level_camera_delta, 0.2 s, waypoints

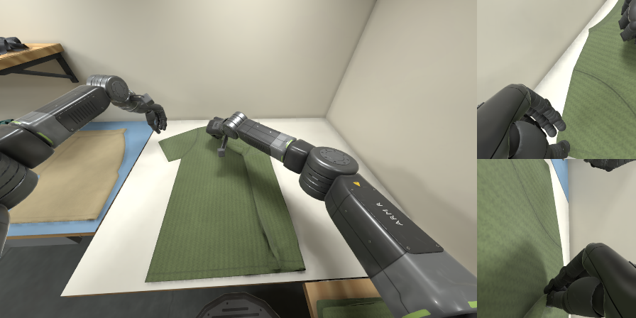R -86 443 596, 11 80 59, -92 -14 36, 0, tips 15 41 126, 22 51 126, 4 49 126, -13 47 121, -28 49 109. L -313 369 545, 0 100 0, -29 -1 -96, 12, tips 15 -34 124, 21 -60 126, 4 -60 125, -12 -61 122, -28 -63 109. Base. Head -3 35. Camera 472, 1 70 71, 100 -1 0

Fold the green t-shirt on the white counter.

R500501501500500500500t501521493i498488495m501494497r500500500l500500500 L500500500i500500500m500500501r500500500 B500500500 E500500
